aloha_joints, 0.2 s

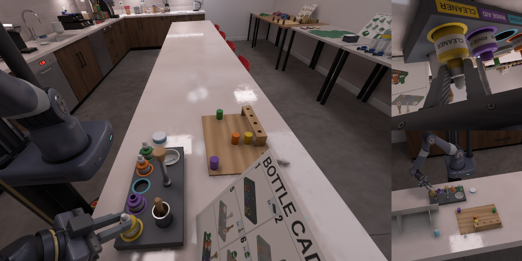R joints 70 50 91 51 75 38, 347 -298 88, 60 55 -58, -67 74 1, 21. Torso joints 565. Base. Camera 527 -490 508, 2 77 -63, 100 -6 -4
[1.224, 0.870, 1.591, 0.895, 1.316, 0.658, 0.19, 0.565, 0.000, 0.000, 0.000]

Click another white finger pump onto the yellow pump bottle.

[1.223, 0.880, 1.591, 0.897, 1.310, 0.650, 0.01, 0.565, 0.000, 0.000, 0.000]
